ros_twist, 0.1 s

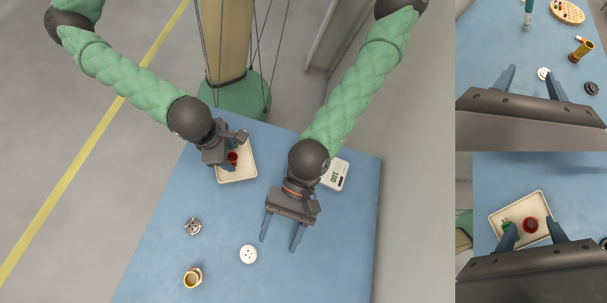R 665 -379 74, 20 38 -90, 88 -47 0, 60. L 909 -376 79, 59 -58 -56, -70 -71 0, 62. Camera 875 -504 654, -36 19 -91, 43 90 2

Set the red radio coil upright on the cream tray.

right_twist: {linear: {x: -0.004, y: -0.009, z: 0.039}, angular: {x: 0.00, y: 0.00, z: 0.00}}
right_gripper: {position: 0.060}
left_twist: {linear: {x: 0.000, y: 0.000, z: 0.000}, angular: {x: 0.00, y: 0.00, z: 0.00}}
left_gripper: {position: 0.062}
